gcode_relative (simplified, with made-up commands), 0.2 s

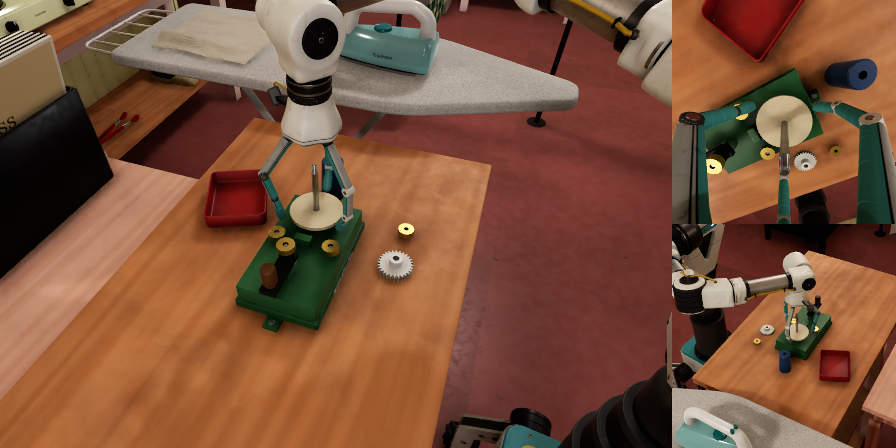R 568 -68 77, 0 0 -100, -78 -63 0, 98, tips 0 -56 199, 48 28 199, -48 27 199. Camera 286 424 598, 32 -64 -70, -90 -44 -1

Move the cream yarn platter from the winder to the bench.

G91 G1 X0.0 Y0.0 Z0.0 A0.0 B0.0 C0.0 S85.9
M100 (thumb) 0.0 9.3 0.3
M100 (index) -7.8 -4.8 0.0
M100 (middle) 7.8 -4.8 0.0
